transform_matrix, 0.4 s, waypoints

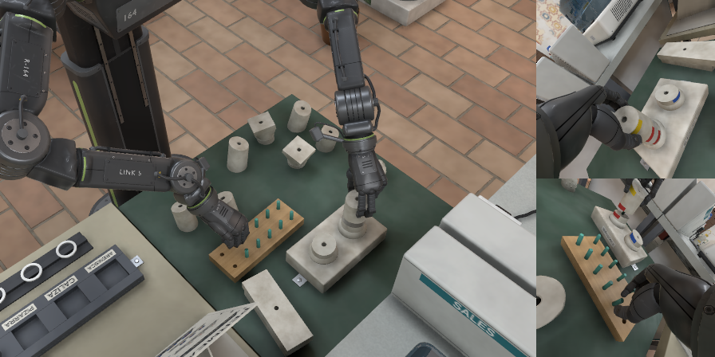R 498 -178 49, 0 0 -100, 95 32 0, 8, tips 13 24 104, 13 54 105, 5 36 62, -9 34 56, -18 33 50. L 669 13 130, 1 -1 -100, -85 52 -1, 41, tips 13 -11 104, 20 -65 106, 6 -65 105, -8 -35 47, -18 -35 43. Base. Camera 998 -637 1067, -42 48 -77, 76 66 0
right matrix: -0.324 0.946 0.001 0.498 0.946 0.324 -0.002 -0.178 -0.002 0.001 -1.000 0.049; gripper: 0.008; thumb: 0.013 0.024 0.104; index: 0.013 0.054 0.105; middle: 0.005 0.036 0.062; ring: -0.009 0.034 0.056; little: -0.018 0.033 0.050
left matrix: -0.524 -0.852 0.007 0.669 -0.852 0.523 -0.012 0.013 0.007 -0.012 -1.000 0.130; gripper: 0.041; thumb: 0.013 -0.011 0.104; index: 0.020 -0.065 0.106; middle: 0.006 -0.065 0.105; ring: -0.008 -0.035 0.047; little: -0.018 -0.035 0.043
base: 0.000 0.000 0.000

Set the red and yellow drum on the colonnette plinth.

right matrix: -0.323 0.946 0.002 0.497 0.946 0.323 -0.003 -0.178 -0.003 0.001 -1.000 0.046; index: 0.013 0.053 0.105; middle: 0.005 0.036 0.061; little: -0.017 0.033 0.050
left matrix: -0.524 -0.852 0.008 0.669 -0.852 0.524 -0.012 0.013 0.006 -0.013 -1.000 0.120; gripper: 0.027; thumb: 0.015 -0.033 0.100; index: 0.019 -0.053 0.104; middle: 0.005 -0.054 0.102
